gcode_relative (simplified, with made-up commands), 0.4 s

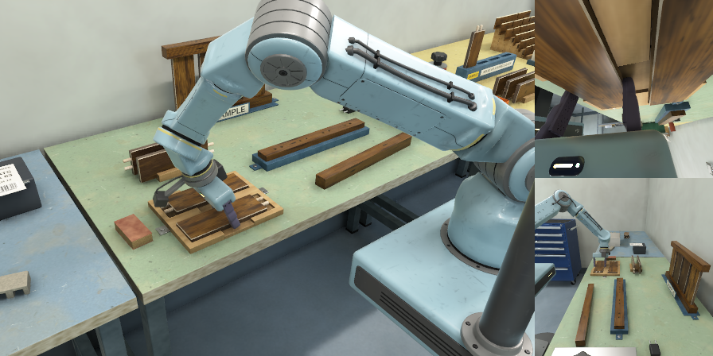R 484 297 24, 0 -34 -94, 100 0 0, 62. Base. Camera -206 688 592, 67 -51 -53, -59 -81 2

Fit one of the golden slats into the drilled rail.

G91 G1 X5.7 Y-15.7 Z34.9 A4.3 B-1.4 C-3.9 S52.8
